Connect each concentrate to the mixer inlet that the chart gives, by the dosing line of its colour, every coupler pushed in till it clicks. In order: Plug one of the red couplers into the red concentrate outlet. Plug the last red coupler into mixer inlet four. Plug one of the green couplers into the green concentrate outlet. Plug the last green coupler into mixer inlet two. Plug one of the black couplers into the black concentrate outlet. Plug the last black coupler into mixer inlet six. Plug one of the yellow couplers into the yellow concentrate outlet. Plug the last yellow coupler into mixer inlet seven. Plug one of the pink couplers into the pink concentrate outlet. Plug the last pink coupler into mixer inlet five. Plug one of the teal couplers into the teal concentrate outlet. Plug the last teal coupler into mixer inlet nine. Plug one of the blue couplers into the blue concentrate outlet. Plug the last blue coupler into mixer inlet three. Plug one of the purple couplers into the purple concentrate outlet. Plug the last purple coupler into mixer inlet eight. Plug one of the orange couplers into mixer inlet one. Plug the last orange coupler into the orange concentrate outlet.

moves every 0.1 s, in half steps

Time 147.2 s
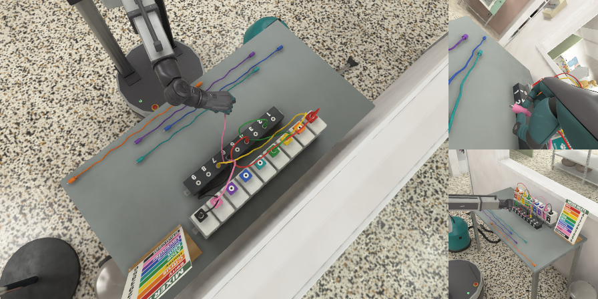C574 R507710347530594485593475528000t518534606i519556603m507532570r492529565l483531557e457663365

R517482427439488485500
R520486423439490487500
R524494416436490491500
R529504410436490495500
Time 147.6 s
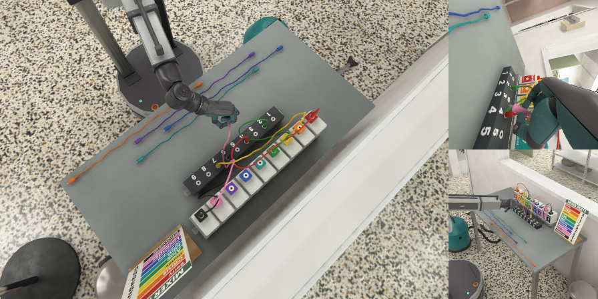C574 R511706329539577449588485544000t518534606i519556603m507532570r492529565l483531557e458664362

R535524410444492500500
R538540415454494503500
R535542432472496502500
R528534454488498501500
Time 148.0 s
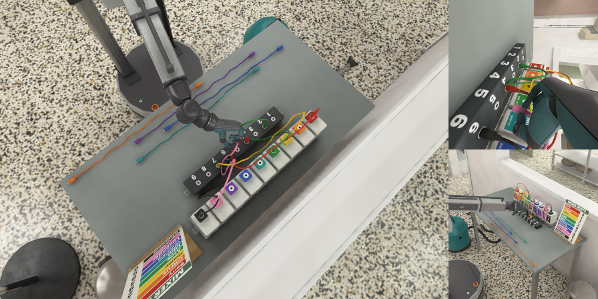C574 R518713312540561432586499551000t518534606i519556603m507532570r492529565l483531557e465672353

R514520477
R507508492498500500500
hold
R500500500
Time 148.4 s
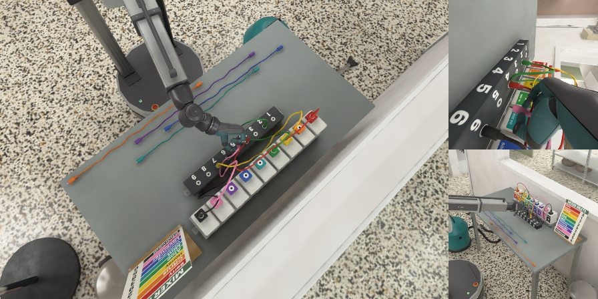C574 R520714311540560431586500551000t518534606i519556603m507532570r492529565l483531557e467674351

R500502498498500500500
R502510502488500493500
R502518506481500489500
R500522504481500491500
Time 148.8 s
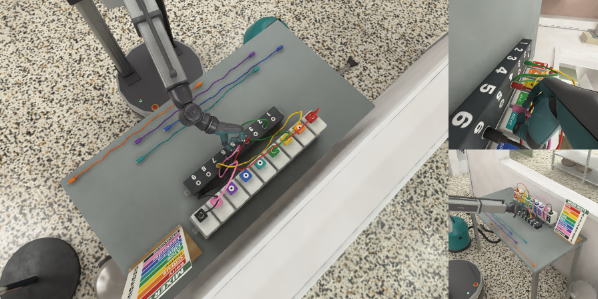C574 R520716311543552426586500551000t518534606i519556603m507532570r492529565l483531557e466678353

R500520502488500495500
R500512500
R500504500498500500500
hold
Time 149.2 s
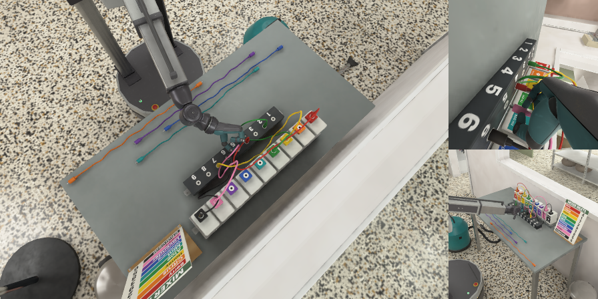C574 R520718311544548424586501551000t518534606i519556603m507532570r492529565l483531557e465682355

hold
R500506498
R498510498
R498512498
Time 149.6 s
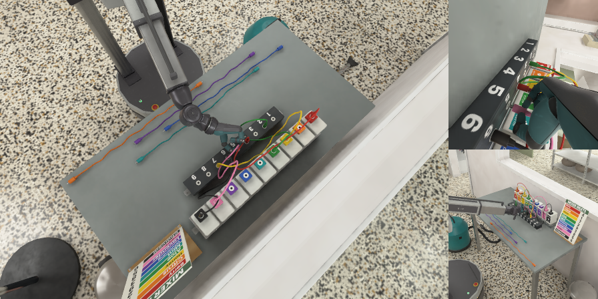C574 R520719311544548424586501551000t518534606i519556603m507532570r492529565l483531557e465683355

R500512500
R502512500
R502512498
R502510498
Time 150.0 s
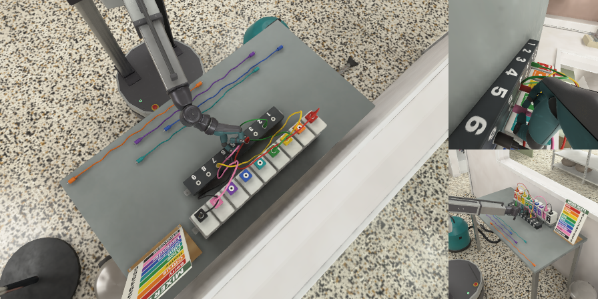C574 R520721311544548424586501551000t517534606i519556603m507532570r492529565l483531557e465685355

hold
hold
hold
hold
R502512496
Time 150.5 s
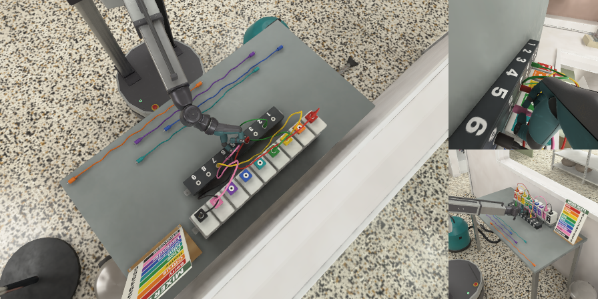C574 R520721312544548424586501551000t517534606i519556603m507532570r492529565l483531557e465685355

R502516494t503520485i504481486r499500498l501500500
R502518496t504521484i505480485
R502520496
R502522496
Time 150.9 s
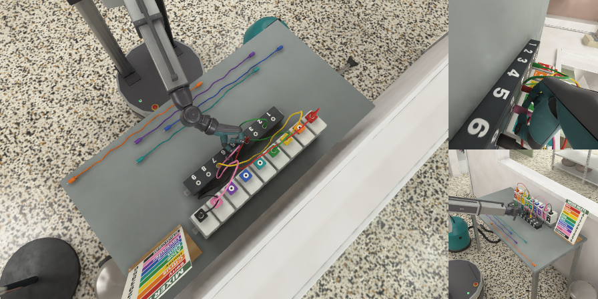C574 R520722312544548424586501551000t516535606i519556603m507532570r492529564l483531556e465686354

R502518494l500500501
hold
hold
R502510496t504519486i504482487m500500501r500501500l500500502
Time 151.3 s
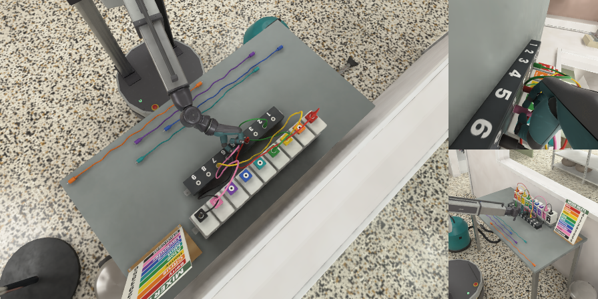C574 R520722312544548424586501551000t516535606i519556603m507532570r492529564l483531556e465686354

R500506498t503511493i502492494m500500503r500501505l500501504
R500504498t501499498i499505500m499502509r500502512l500501511
R502502498t501494500i498510502m499502510l500500508
Rt501493500i497510502m499502509r499502508l500500506
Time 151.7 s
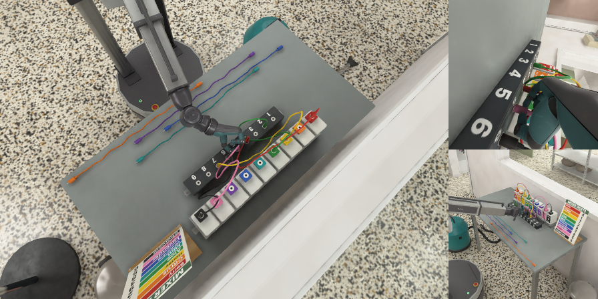C574 R520722311544548424586501551000t516533605i519560603m506534577r492530573l482531565e465686355

R502498502t501493501i498509502r499502507l500501506
R493488516t501498499i498507502m500501503r499502506
R484472529i499504501m500501503
R472450548502502500500i500499500m500501503
